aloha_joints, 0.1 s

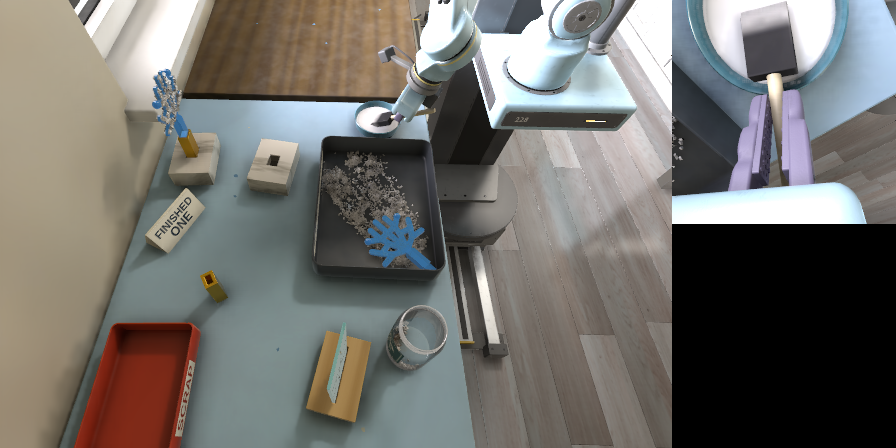R joints 96 41 53 132 -95 56 -60, 248 -358 58, -13 -26 -96, -89 45 0, 9. Torso joints 486. Base. Camera 865 -498 614, -51 0 -86, -2 100 1
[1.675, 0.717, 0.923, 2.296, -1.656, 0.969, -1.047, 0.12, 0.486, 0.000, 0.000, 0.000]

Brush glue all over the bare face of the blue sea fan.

[1.675, 0.716, 0.923, 2.296, -1.656, 0.969, -1.047, 0.00, 0.486, 0.000, 0.000, 0.000]
